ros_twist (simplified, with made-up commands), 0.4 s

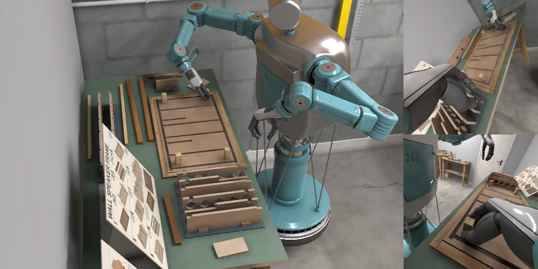R 372 -183 27, -47 16 -87, 25 97 4, 14, tips 16 32 124, 22 61 125, 4 61 125. L 422 326 173, 0 0 -100, -64 76 0, 21, tips 15 -29 124, 21 -65 125, 4 -65 126. Base. Camera 1234 1406 1197, -37 -70 -61, -89 46 1

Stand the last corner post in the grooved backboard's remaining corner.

right_twist: {linear: {x: 0.005, y: -0.001, z: 0.014}, angular: {x: 0.00, y: 0.00, z: 0.00}}
right_gripper: {position: 0.019}
right_thumb: {thumb_x: -0.001, thumb_y: -0.062, thumb_z: 0.020}
right_index: {index_x: 0.003, index_y: 0.042, index_z: 0.013}
right_middle: {middle_x: -0.001, middle_y: 0.026, middle_z: 0.007}
left_twist: {linear: {x: 0.000, y: 0.000, z: 0.000}, angular: {x: 0.00, y: 0.00, z: 0.00}}
left_gripper: {position: 0.021}
left_thumb: {thumb_x: 0.000, thumb_y: 0.000, thumb_z: 0.000}
left_index: {index_x: 0.000, index_y: 0.000, index_z: 0.000}
left_middle: {middle_x: 0.000, middle_y: 0.000, middle_z: 0.000}
cmd_vel: {linear: {x: 0.000, y: 0.000}, angular: {z: 0.000}}
